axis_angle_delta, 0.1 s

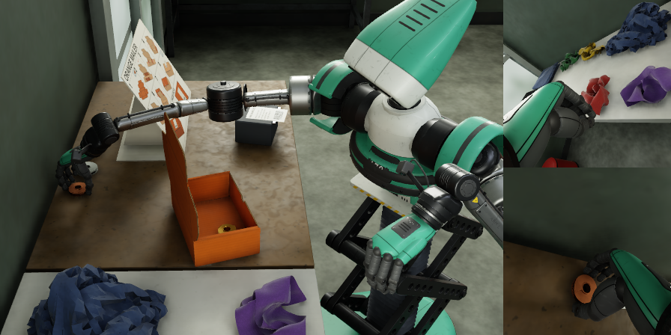R 685 -555 15, 1 0 -100, 46 -89 0, 55, tips 15 12 125, 21 81 126, 4 82 126, -13 81 122, -27 80 110. L 516 301 204, 17 -3 -99, -97 17 -17, 0, tips 15 -44 124, 22 -54 126, 4 -50 125, -12 -51 122, -28 -53 109. Base. Camera 1242 797 1011, -54 -63 -56, -76 65 1

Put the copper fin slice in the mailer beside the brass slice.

right position: 0.0 0.1 -0.1; rotation: 0.87 0.49 0.06 0.3; gripper: 3.6; thumb: 0.0 1.0 0.0; index: 0.0 -1.1 0.0; middle: 0.0 -1.2 0.0; ring: 0.0 -0.9 0.0; little: -0.1 -0.7 0.0
left position: 0.0 0.0 0.0; thumb: 0.0 -0.2 -0.1; index: 0.0 0.3 -0.1; middle: 0.0 0.1 -0.1; ring: 0.0 0.0 0.0; little: 0.0 0.0 0.0
base: 0.0 0.0 0.0
